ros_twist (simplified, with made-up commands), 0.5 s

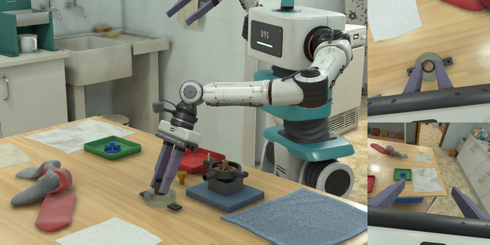R 300 -361 394, 84 7 -54, 14 -98 10, 128. L 631 321 47, 41 11 -91, 23 -97 -1, 31. Base. Camera 1131 1721 668, -36 -89 -29, -93 38 -1

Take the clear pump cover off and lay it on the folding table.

right_twist: {linear: {x: 0.000, y: 0.000, z: 0.000}, angular: {x: 0.00, y: 0.00, z: 0.00}}
right_gripper: {position: 0.128}
left_twist: {linear: {x: 0.001, y: 0.000, z: -0.007}, angular: {x: 0.00, y: 0.00, z: 0.00}}
left_gripper: {position: 0.050}
cmd_vel: {linear: {x: 0.000, y: 0.000}, angular: {z: 0.000}}
